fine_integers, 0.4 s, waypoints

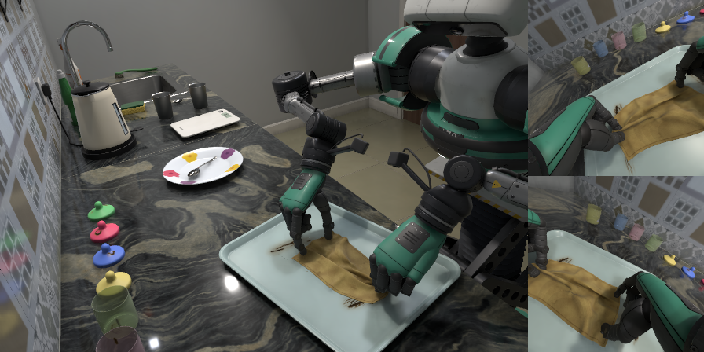R 474 1 19, -3 25 -97, 97 23 3, 35, tips 16 11 124, 16 77 126, 7 44 71, -9 40 63, -21 39 56. L 438 163 18, 5 -25 -97, -98 -22 1, 0, tips 16 -38 125, 16 -53 126, 6 -45 63, -10 -42 56, -22 -41 51. Camera 771 585 521, -30 -83 -47, -91 40 -13
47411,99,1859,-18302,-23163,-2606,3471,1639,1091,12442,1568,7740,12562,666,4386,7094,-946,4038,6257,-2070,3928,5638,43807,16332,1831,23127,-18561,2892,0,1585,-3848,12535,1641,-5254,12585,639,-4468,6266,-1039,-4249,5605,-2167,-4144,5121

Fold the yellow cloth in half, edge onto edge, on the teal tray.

47668,113,2764,-18352,-23197,-2721,4157,1515,834,12457,1461,8520,12561,665,4383,7472,-1042,4027,6639,-2088,3919,6004,43883,16383,1503,23131,-18545,2841,0,1600,-5189,12089,1873,-4180,12203,641,-4442,6324,-1063,-4284,5581,-2124,-4140,5120
